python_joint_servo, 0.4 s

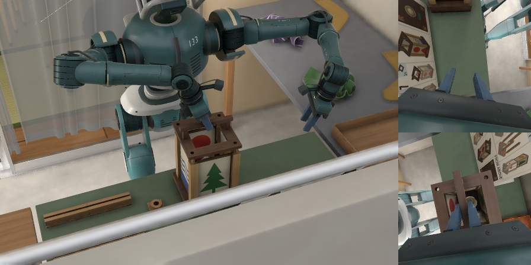R joints 123 28 -105 108 -56 62 -15, 391 5 299, 1 37 -93, 100 -4 0, 16. L joints 102 79 -101 103 -68 89 -86, 384 361 188, -12 -32 -94, -94 34 0, 42. Torso joints 374. Base. Camera 1559 -474 1378, -70 27 -66, 36 93 0
right.servo_j([2.142, 0.485, -1.831, 1.879, -0.981, 1.080, -0.269])
right.gripper.move(0.016)
left.servo_j([1.787, 1.383, -1.769, 1.804, -1.183, 1.554, -1.504])
left.gripper.move(0.042)
torso.move(0.374)
base.move(0.000, 0.000, 0.000)

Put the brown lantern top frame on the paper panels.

right.servo_j([2.140, 0.484, -1.835, 1.885, -0.990, 1.069, -0.262])
right.gripper.move(0.000)
